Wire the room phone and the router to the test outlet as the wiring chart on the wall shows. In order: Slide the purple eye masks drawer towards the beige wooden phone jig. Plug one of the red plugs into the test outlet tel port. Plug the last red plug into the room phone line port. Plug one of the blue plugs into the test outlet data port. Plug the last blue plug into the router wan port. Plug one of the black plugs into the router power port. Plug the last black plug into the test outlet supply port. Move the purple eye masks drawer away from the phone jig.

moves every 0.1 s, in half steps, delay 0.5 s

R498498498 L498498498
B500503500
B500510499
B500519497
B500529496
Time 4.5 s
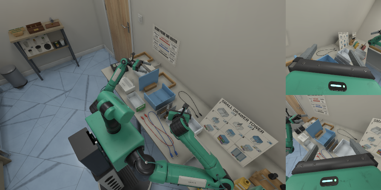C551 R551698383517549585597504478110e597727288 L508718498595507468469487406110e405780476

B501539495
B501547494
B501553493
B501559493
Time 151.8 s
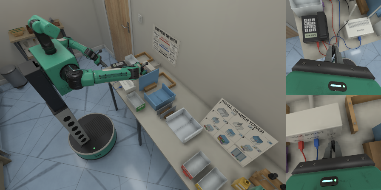C551 R506794562548581533556500417011e475699464 L398759555557582508515500401010e295721608

hold
R515498509
hold
hold
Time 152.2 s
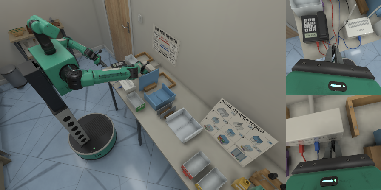C551 R509794564547582532556500417011e474700466 L398758554557582508515500401010e295721608

R510498505
R504498500502500498500
R500498498e500494504
R496498496500500500500
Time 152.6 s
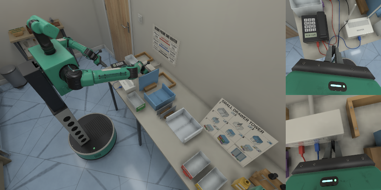C551 R509794564547582531556500417011e473701467 L398758555557582508515500401010e295721608

R494498496
hold
hold
L498498498
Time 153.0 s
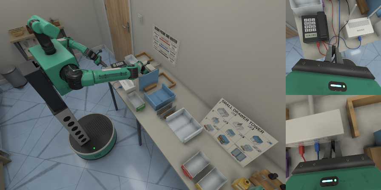C551 R509794564547582531556500417011e473700467 L398759555557582508515500401010e295721608

hold
hold
R494498496500500500517
hold
hold
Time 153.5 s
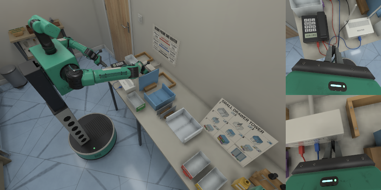C551 R509794564547582532556500417011e474699467 L398759555557582508515500401010e295721609

hold
R496492496 L502502494
R490480493500498500500 L505506488500496500500
R475464486498488500500 L512512475500492500500
R456450475494472500500 L519522459500488500500
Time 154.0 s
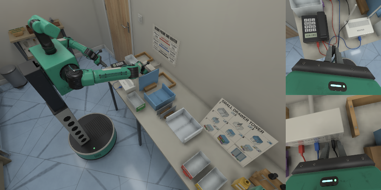C551 R508794563547582532556500417028e474699467 L398759555557582508515500401010e295721608

R442446470494456500486 L525532448502484500500
R432452468494444500500e523448449 L532538436502480500500
R428460467496434502500e519446451 L536544432500478500500
R428466469498430504500e515450455 L538548432500476500500e588554446
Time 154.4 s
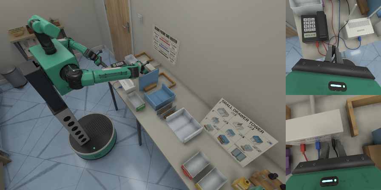C551 R507791563547582532558499418028e475698465 L399760554557582509517500401010e296722608

R428472471498430506500e513466457 L536548434500478500500e606512469
R428476473497430508500e509480460 L536550438500480500500e617476481
R428480473497430508500 L536552446500482500500e606468477
R426488473498432506500 L533554456500486500500e582482471
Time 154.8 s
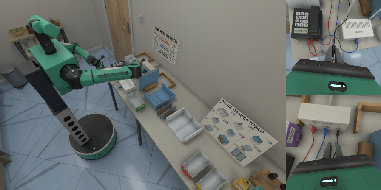C551 R494781557534584543582496444014e480687455 L405767541555582517530500404010e310734600

R429498479498440504500 L526550472500490500500e556490476
R439516484498454502500 L517544487498494500500e533492484
R457524489498470500500 L510532497e518492493
R474524494498486500500 L506520500500500500500e508496499
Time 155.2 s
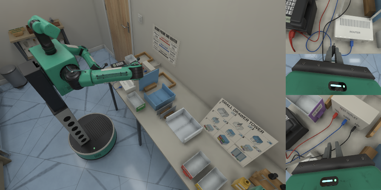C551 R479775551505585552600499493014e483679444 L414779528551582526545500411010e332738592

R488516499 L502510500e508494499
R494508500 L498504500e510486503
Le512482507
L498498500e512482507
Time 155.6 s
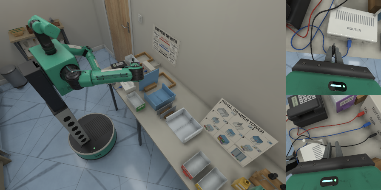C551 R465777546483586548595501532014e483679441 L420790522549582530551500414010e346735586

Le510486505
hold
hold
hold
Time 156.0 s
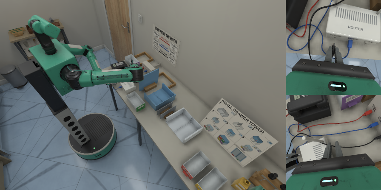C551 R463780546482586547594501535014e483682442 L420792522549582530551500414010e348733586

hold
hold
R496498502 L496500502
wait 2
R496498500
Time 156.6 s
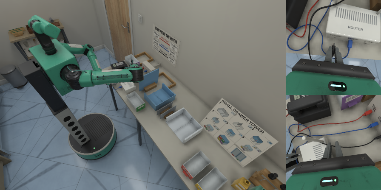C551 R463780546482586547594501535014e483682442 L420792522549582530551500414010e350730587

hold
R496500500
R496508502
R496518504 L500498500
R493532508500498498500 L508506505498500498500
R493542510 L517512509
R492538507 L521508513
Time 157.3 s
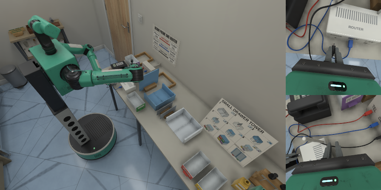C551 R463780547482586547594501535014e483682442 L420792522549582530551500414010e350731587

R490526501 L521500513
R488512497 L519498511
R488504495 L515498509
R490502495 L517498513
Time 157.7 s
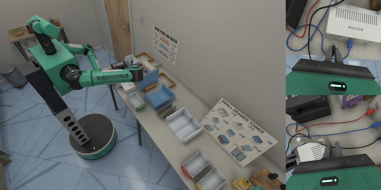C551 R463785547482587547593500536014e483685444 L421793523550582529551500414010e350731587

L523498516e508488503
R488502495 L525498518e510488501
L523498518
L517498515
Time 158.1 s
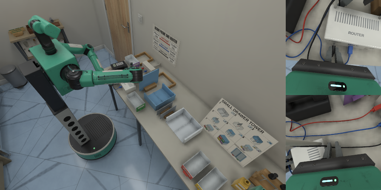C551 R462791548482587547593500536013e482689447 L426794525550582529551499414010e350730587

hold
hold
hold
hold
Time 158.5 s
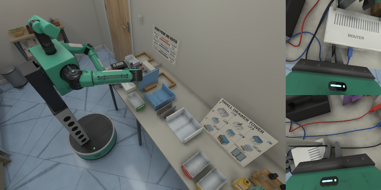C551 R462791549483586548594499535011e482689447 L429794527549583528551499414010e352728587

R484498493 L506498506
R488494495 L498498502502498498500
R494500498 L492496497500500500500
R498506500 L490496495
R498504502
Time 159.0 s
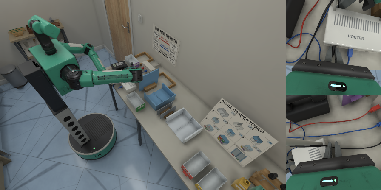C551 R462791549483586548594499535010e482689447 L430794527549583528551499414010e352728587

L494498498
hold
R500500500
hold
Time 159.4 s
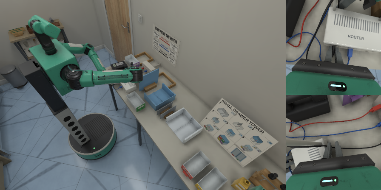C551 R462791549482587547593500536014e482689447 L429794527548583528551499414010e352729587

hold
hold
hold
L496498500500500500518
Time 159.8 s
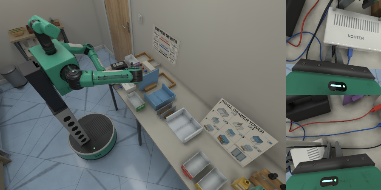C551 R462791549482587547593500536014e482690447 L429794527549583528551499414010e351729587

hold
hold
hold
R498492500 L498490500
R498484500 L496476500
